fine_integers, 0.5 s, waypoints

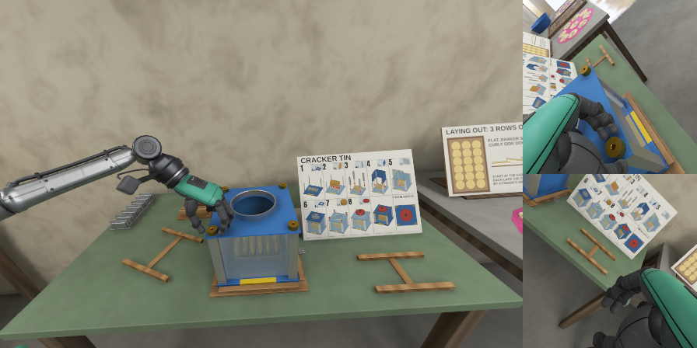R 370 -369 241, 0 1 -100, 86 50 1, 31, tips 15 24 124, 23 70 125, 7 70 125, -10 40 66, -22 39 59. L 427 300 210, -1 0 -100, -37 93 0, 33, tips 16 -22 124, 23 -70 125, 6 -70 125, -10 -40 61, -22 -40 57. Base. Head 23 17. Camera 160 37 514, 82 38 -43, 39 -92 -6
36967,-36925,24141,-15624,-27203,-192,3066,1508,2433,12442,2349,7005,12508,651,6993,12526,-989,3990,6595,-2176,3876,5913,42728,29970,21009,5889,-30783,12,3287,1607,-2222,12404,2325,-6977,12508,588,-7040,12488,-964,-4008,6089,-2155,-3951,5656,0,0,0,4041,2978

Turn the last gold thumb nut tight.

37020,-36942,24119,-15625,-27202,-185,3068,1518,2416,12445,2347,7009,12506,649,6996,12523,-991,3993,6609,-2127,3890,5859,42838,29948,21028,8847,-30071,18,3003,1512,-2425,12404,2424,-7018,12515,649,-6983,12491,-962,-4000,6483,-2121,-3924,5950,19,-9,-4,4041,2980
